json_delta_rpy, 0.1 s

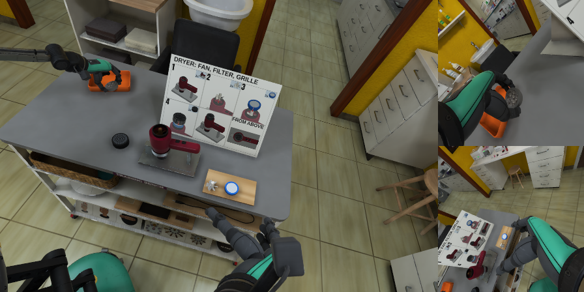R 483 -146 379, 25 83 -50, 78 -48 -39, 96, tips 15 -12 123, 21 106 124, 4 106 125, -13 107 122, -28 104 102. L 458 618 95, 20 5 -98, -94 -29 -20, 44, tips 15 -16 124, 24 -76 126, 6 -76 126, -10 -42 56, -22 -42 51. Base. Camera 322 -208 760, 44 44 -79, 83 -53 16

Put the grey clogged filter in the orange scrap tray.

{"left": {"position": {"x": -1.8, "y": 24.2, "z": -3.3}, "rotation": {"roll": 1.2, "pitch": -1.2, "yaw": 4.9}, "grip": 0.31}}
